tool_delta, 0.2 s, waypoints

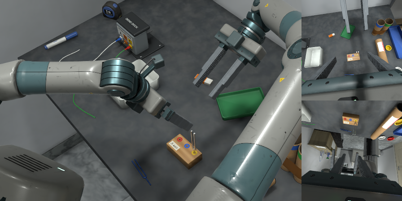R 42 958 865, -67 50 -54, 63 0 -78, 50. L -56 998 831, 39 87 31, 62 0 -78, 128. Camera 1233, -8 75 66, 99 11 0

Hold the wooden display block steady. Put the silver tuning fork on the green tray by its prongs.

R501499500500500500500 L499500501
